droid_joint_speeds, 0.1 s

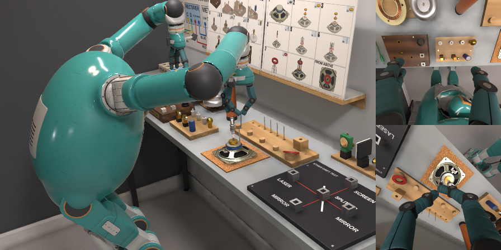R joints 108 97 -64 120 110 -96 -86, 410 -312 990, 0 0 -100, -73 69 0, 18, tips 0 -8 146, 12 6 145, -12 49 146. L joints 124 60 -60 121 -63 101 3, 361 90 1043, -1 0 -100, 0 -100 0, 126, tips 0 75 145, 12 -74 147, -12 -74 147. Torso joints 396. Base. Camera -201 -1517 1527, 31 87 -39, 92 -37 -10

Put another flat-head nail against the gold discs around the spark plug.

[-0.25, -0.03, -0.07, 0.22, -0.20, 0.28, -0.36, 0.87, 0.000, 0.000, 0.000, 0.000, 0.000, 0.000, 0.000, 0.000, 0.000, -0.01, 0.00, 0.00, 0.00, 0.00, 0.00, -0.01, 0.00, 0.000, 0.000, 0.000, 0.000, 0.000, 0.000, 0.000, 0.000, 0.000, 0.000, 0.000, 0.000, 0.00]
